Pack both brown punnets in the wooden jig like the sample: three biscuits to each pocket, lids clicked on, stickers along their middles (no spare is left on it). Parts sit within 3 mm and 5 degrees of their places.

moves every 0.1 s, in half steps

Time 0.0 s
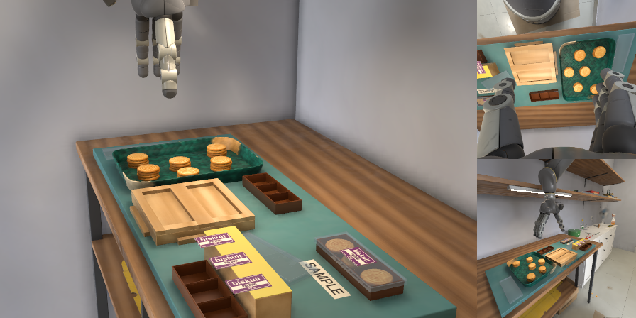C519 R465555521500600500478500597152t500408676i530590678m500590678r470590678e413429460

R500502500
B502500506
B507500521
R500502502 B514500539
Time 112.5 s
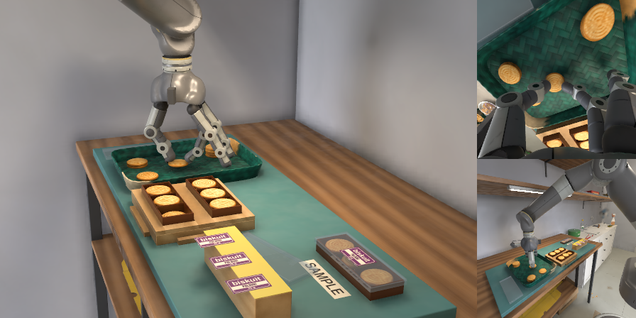C519 R468602552500600500599500487019t500477675i530601674m500520677r470602674e411489484

R505460410499510502500
R504472399499512502500r500498501
R506482393500512500500
R505486391498512499500
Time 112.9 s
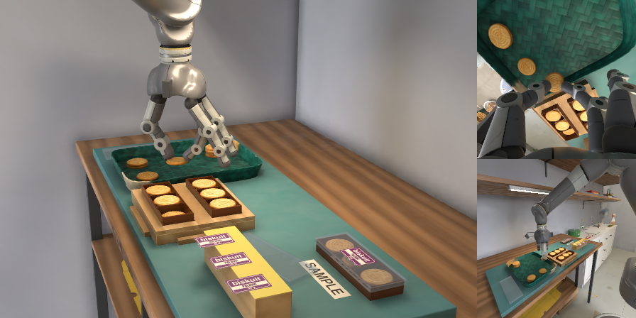C519 R470595531500600501598500479018t500478675i530601674m500519677r470600675e406480471

R505492391497512501500r500499500
R505496391499512502500r500499500
R507498391499512502500r500498500
R506500389497512501500r500497501
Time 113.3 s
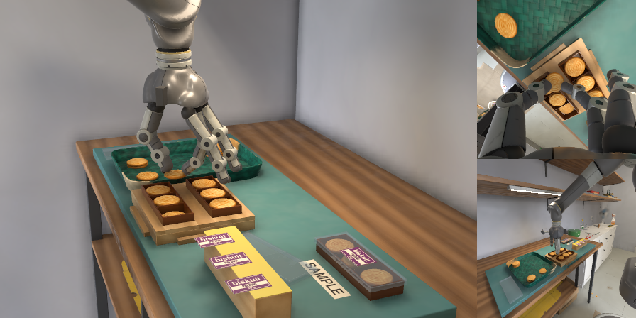C519 R472593506500600501595500470017t500478675i530601674m500518677r470598675e401474459

R506506395497512501500r500497501
R507508402498510499500
R506512419500508500500
R503514444500506500500
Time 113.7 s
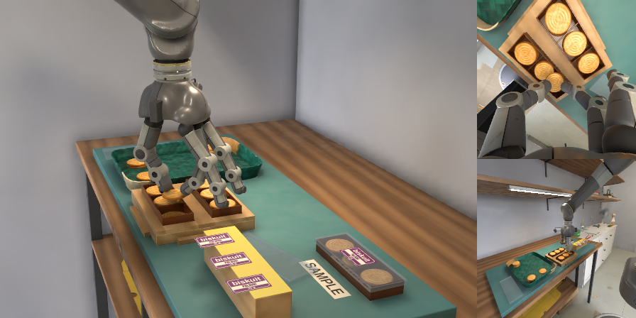C519 R473594485500600501593500462017t500478675i530601674m500518677r470595676e398472452

R502512472497504501500
R500506491
hold
R500502500
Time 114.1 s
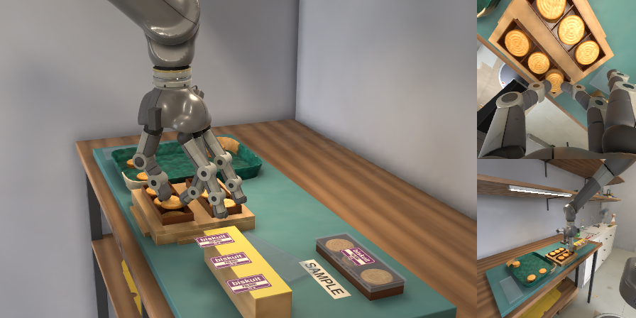C519 R474595481499600500592500461017t500478675i530601674m500518677r470595676e398472451

hold
hold
R499514497501500498500
R500524496
R499518497
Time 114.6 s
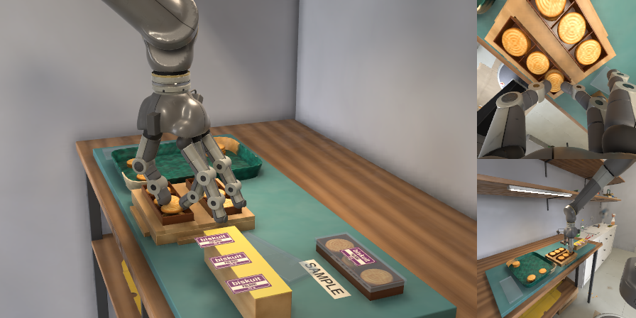C519 R473598481500600500592500461017t500478675i530601674m500518677r470595676e399472452

hold
hold
hold
hold
Rt500501499i500502499m500497499r500502499
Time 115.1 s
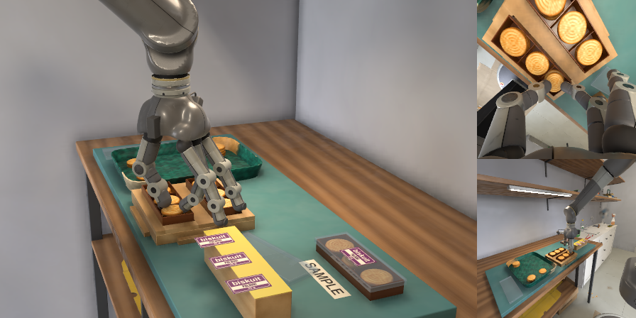C519 R473598481500600500592500461016t500478675i530601674m500518677r470595676e399472452

Rt500494500i500511493m500506500r500513493
Rt500486501i500514491m500515501r500522487
Rt500484501i500520486m500518502r500520487
Rt500487501i500515488m500514501r500515490
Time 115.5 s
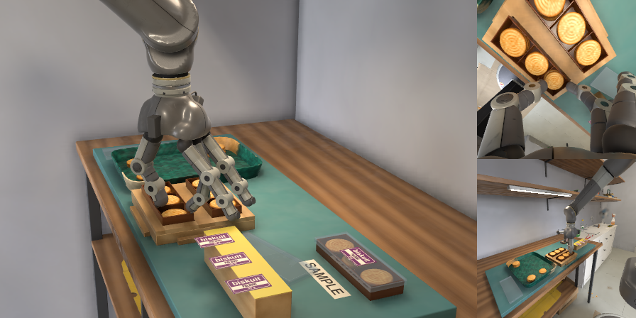C519 R474598481500600500592500461039t500469675i530618663m500531678r470616663e399472452

R498504499t500488501m500510501r500510493
Rt500490501m500504501r500506495
Rm500501500
R500498504t500494501i500501499m500499500
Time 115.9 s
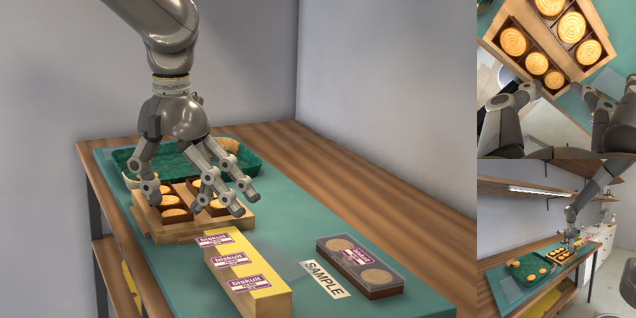C519 R474598481500600500592500460055t500459676i530624657m500537678r470624657e399472452

R501484512
R506476536t500501500
R510480570500498500500t500504500
R516490601500496500500
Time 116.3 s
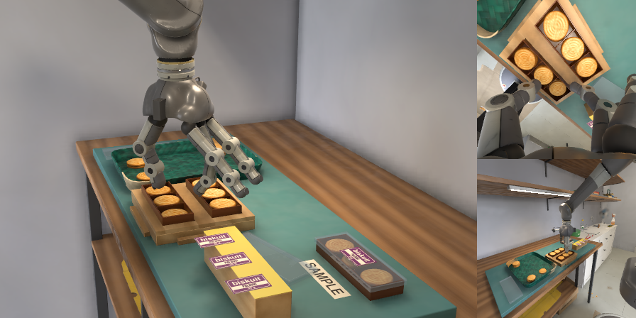C519 R475593492500600500592500461055t500459676i530625657m500537678r470624657e399472454

R518496616500494500500
R519498618500494500500
R518500620500494500500
R518502622
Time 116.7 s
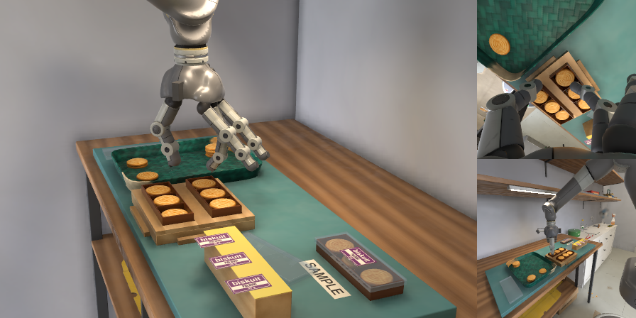C519 R479593519500600499594500466053t500461676i530625657m500537678r470624657e407478466

R518502622502496501500
R518504620503494499500
R519506618503494499500
R518508620503494499500
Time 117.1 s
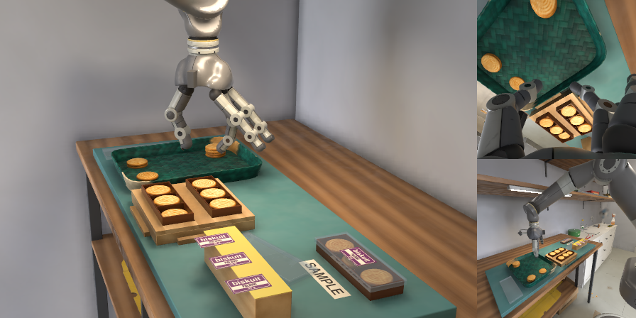C519 R482593546499600500595501469053t500461676i530625657m500537678r470624657e414489480

R518508620503494499500
R518510616
R518512607501496498500
R514516590501496498500
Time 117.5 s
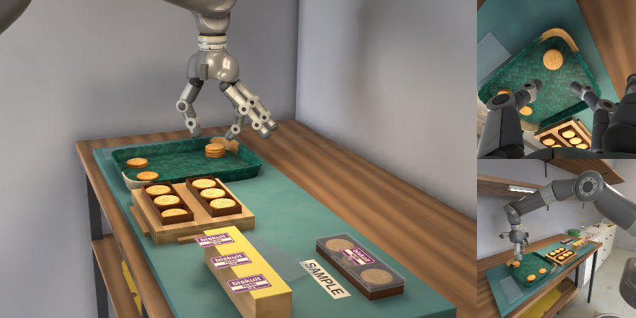C519 R486595570499600499596500472053t500461676i530625657m500537678r470624657e421506496

R510516566503496499500
R506514540
R506508516
hold
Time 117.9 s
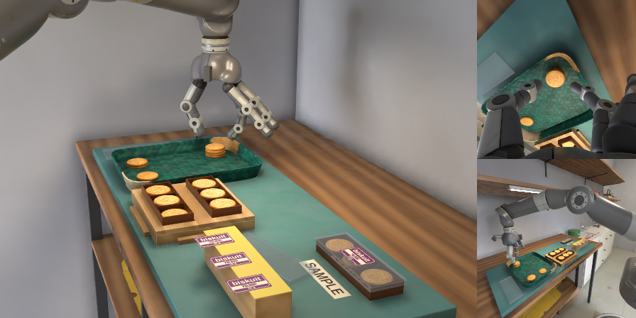C519 R487597578500600500596500474053t500461676i530625657m500537678r470624657e424517503

R501500498
R501500498500500500500
hold
hold
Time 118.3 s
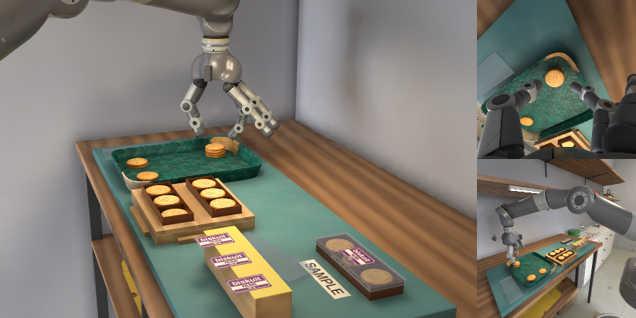C519 R487597578500600500596500474053t500461676i530625657m500537678r470624657e424516503

R498502499
hold
hold
R497516501500496500500
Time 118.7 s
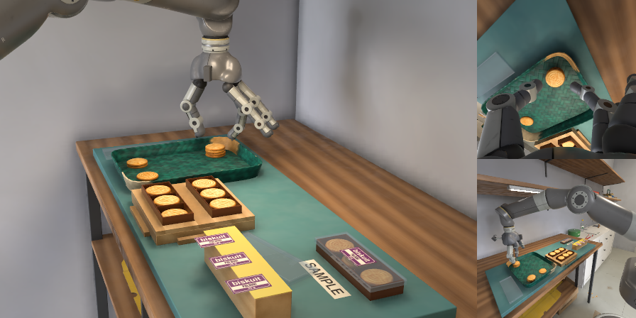C519 R487597578500600500597500474053t500461676i530625657m500537678r470624657e424516503

R495530502500494500500
R496536500500496500500
R500530500
R500518500
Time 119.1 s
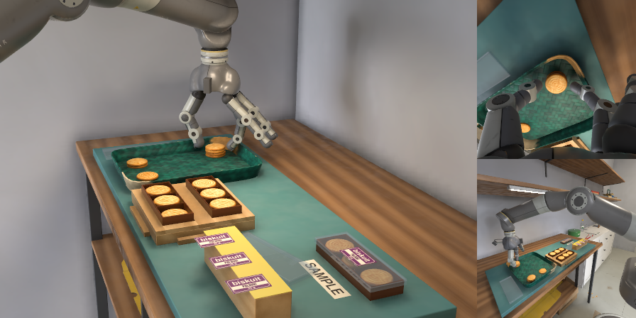C519 R486604578500600500597500477053t500461676i530625657m500537678r470624657e424517503

hold
hold
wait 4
Rt500506500m500495500
hold
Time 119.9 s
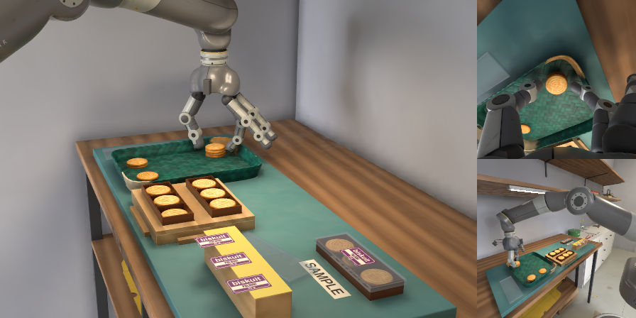C519 R486604578500600500597500477051t500462676i530625657m500536678r470624657e424517503

Rt500506500m500495500
Rt500506500m500495500
Rt500503499i500499501m500496499r500499501
Rt500504498i500495505m500494498r500494505
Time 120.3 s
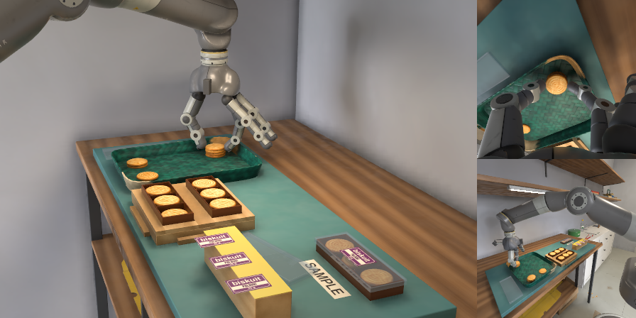C519 R486604578500600500597500477041t500467677i530625657m500531678r470624657e424517503

Ri500493506m500494498r500493506
Rt500505499i500493506m500493499r500492506
Ri500493506r500492506
Ri500492506r500492506
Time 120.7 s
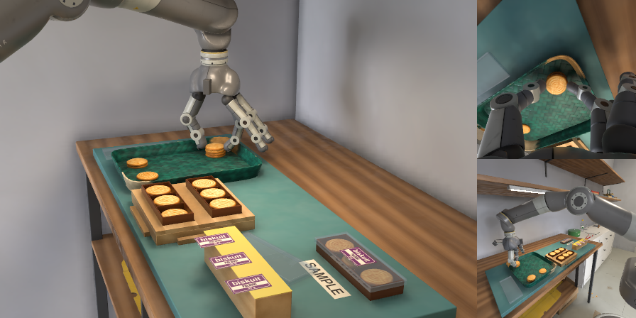C519 R486604578500600500597500477039t500468676i530616664m500530678r470614665e424517503

R501492494500498500500i500495504r500492505
R498474486i500498501r500493504
R494462460500494500500
R489464423500486500500
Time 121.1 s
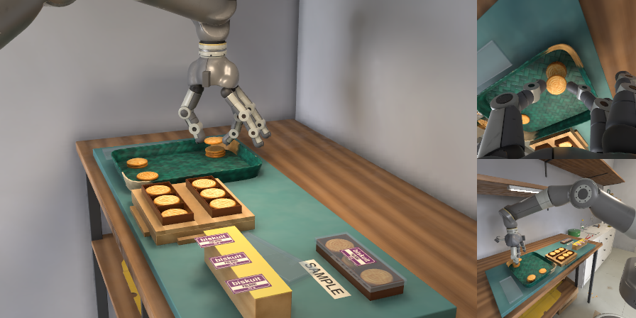C519 R485598572500600500598500481038t500468676i530612667m500529678r470606670e423512500

R485470397500480500500i500497502r500499501
R482478384500480500500i500495503
R481486382499478502500
R481492382497478501500
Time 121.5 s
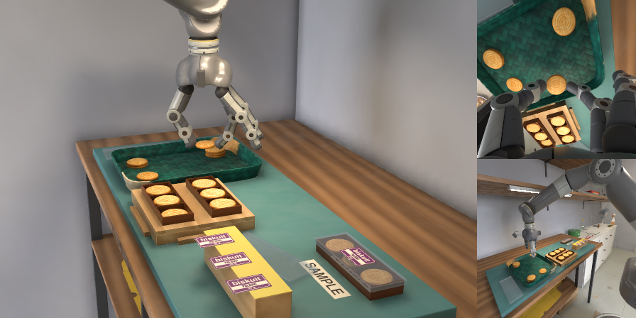C519 R482594546500600501600500497037t500469676i530607670m500529678r470606671e417492483

R483496381497478501500t500505499i500497501m500494498
R482498380499480502500
R482498380499480502500
R483500381497478501500
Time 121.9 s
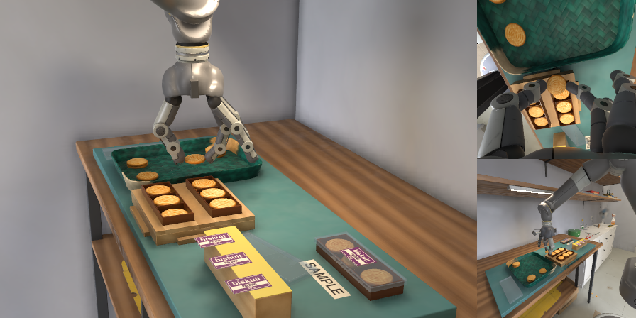C519 R478593520500600501599500514036t500469676i530605671m500528678r470606671e410480467

R483502383497478501500
R483504383497478501500
R482506384497480501500
R482510389499482502500
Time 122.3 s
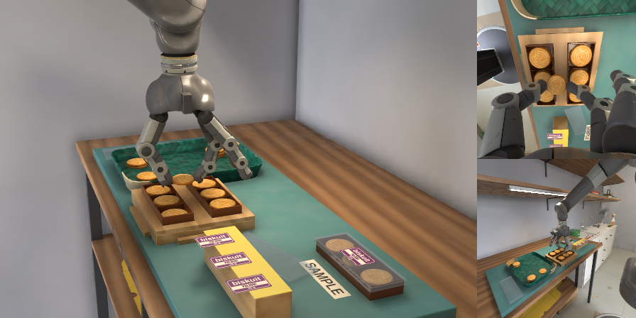C519 R475593494500600501595500530036t500470676i530605671m500528678r470606671e402473454

R486512408499484502500
R491514437497488501500
R496512465497494501500
R498506486
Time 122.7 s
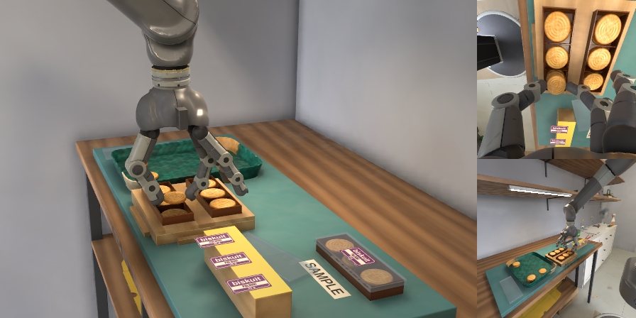C519 R473595482499600500593500537035t500470676i530605671m500528677r470606671e399471449

hold
hold
hold
hold
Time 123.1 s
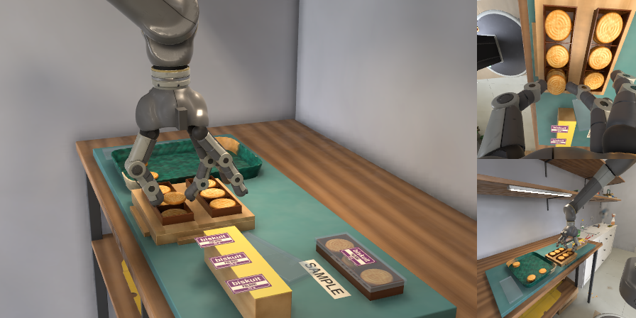C519 R473595481499600500593501537035t500470676i530605671m500528677r470606671e399471449

R499516502
R499526502501500498500
R499520502
hold
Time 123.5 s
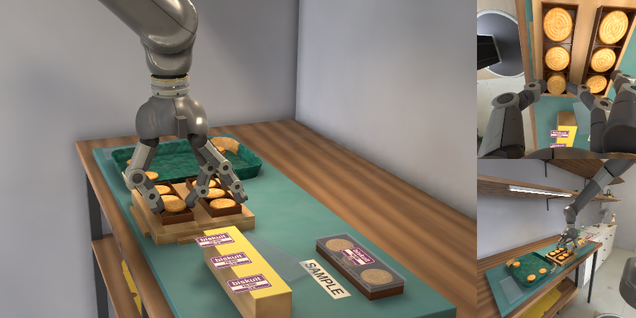C519 R473599482500600500593500537035t500470676i530605671m500528677r470606671e400472449

hold
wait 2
R498502499
R496502498497500501500
hold
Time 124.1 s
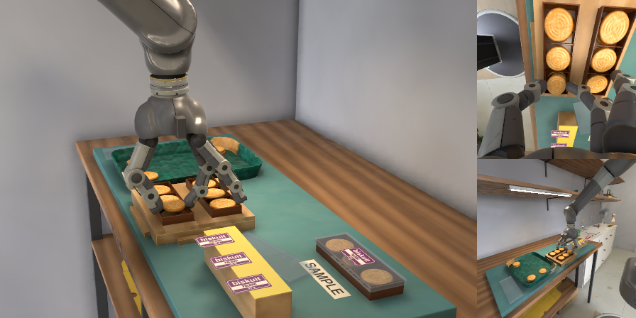C519 R472599482500600500593500537035t500470676i530605671m500528677r470606671e400472449

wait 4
Rt500501500m500497500
Rt500501500m500499500
Rt500498500m500502500
Rt500497500m500503500
Rt500496500m500504500
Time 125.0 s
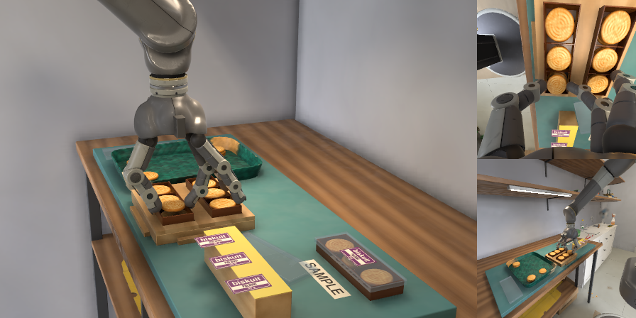C519 R472599481500600499593501537039t500468676i530605671m500531678r470606671e400472450

Rt500493500i500506497m500506500r500505497
Ri500511493r500512492
Ri500515490r500514490
Ri500512491r500512491
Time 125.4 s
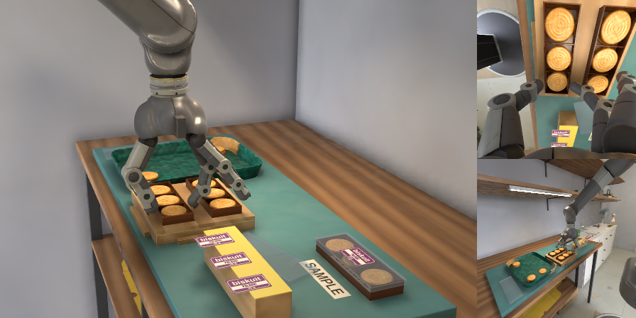C519 R472599481500600499593501537050t500463676i530612666m500536678r470613666e400472450

Ri500508493r500508494
R500496500i500505496r500505496
R500484500
R500476500r500501499
